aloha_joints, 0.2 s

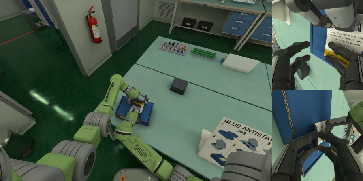R joints -50 -14 28 81 -24 -89 98, 496 4 930, 77 -24 -59, 56 -17 81, 0, tips 18 -8 146, 18 7 147, -18 7 146, -18 -7 147. L joints -9 28 19 39 82 -114 -60, 557 -52 937, -20 -68 -70, 19 68 -71, 40, tips 19 31 145, 18 -25 144, -18 -25 144, -18 27 145. Torso joints 817. Base. Head 0 52. Camera 108 1 1657, 62 0 -79, 0 -100 0
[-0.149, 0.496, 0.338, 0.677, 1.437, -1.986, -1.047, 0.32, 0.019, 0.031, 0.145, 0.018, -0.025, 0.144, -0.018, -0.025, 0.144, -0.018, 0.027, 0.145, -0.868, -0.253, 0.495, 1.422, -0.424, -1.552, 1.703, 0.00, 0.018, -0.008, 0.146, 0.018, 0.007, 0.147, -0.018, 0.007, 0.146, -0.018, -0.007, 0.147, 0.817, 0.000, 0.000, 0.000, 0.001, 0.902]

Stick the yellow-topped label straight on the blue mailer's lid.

[-0.149, 0.485, 0.336, 0.684, 1.443, -1.981, -1.059, 0.32, 0.019, 0.032, 0.146, 0.018, -0.028, 0.145, -0.018, -0.028, 0.145, -0.018, 0.028, 0.145, -0.872, -0.255, 0.496, 1.425, -0.424, -1.555, 1.705, 0.03, 0.019, -0.011, 0.146, 0.018, 0.010, 0.147, -0.018, 0.010, 0.146, -0.018, -0.010, 0.147, 0.817, 0.000, 0.000, -0.001, 0.003, 0.902]
